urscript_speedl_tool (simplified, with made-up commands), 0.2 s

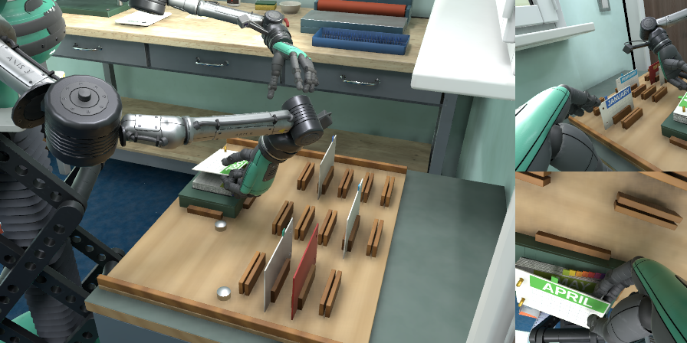R -57 490 819, -75 25 61, 10 96 -27, 13, tips 15 32 124, 23 61 125, 6 61 125, -10 40 62, -21 40 55. L 64 443 1108, -11 78 -62, -59 45 67, 96, tips 15 12 123, 21 -106 124, 4 -106 125, -13 -107 122, -28 -104 102. Base. Camera 580, 0 52 86, 100 0 0

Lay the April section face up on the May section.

right: speedl(in_tool([-0.007, -0.012, 0.000, -0.09, 0.02, -0.01]), a=5)
right: rq_move(217)
right: set_thumb([0.000, 0.000, 0.000])
right: set_index([0.000, 0.000, 0.000])
right: set_middle([0.005, 0.004, -0.002])
right: set_ring([0.001, -0.002, 0.009])
right: set_little([-0.003, -0.004, 0.008])
left: speedl(in_tool([0.000, 0.000, 0.000, 0.00, 0.00, 0.00]), a=5)
left: rq_move(0)
left: set_thumb([0.000, 0.000, 0.000])
left: set_index([0.000, 0.000, 0.000])
left: set_middle([0.000, 0.000, 0.000])
left: set_ring([0.000, 0.000, 0.000])
left: set_little([0.000, 0.000, 0.000])
set_base([0.000, 0.000, 0.00])
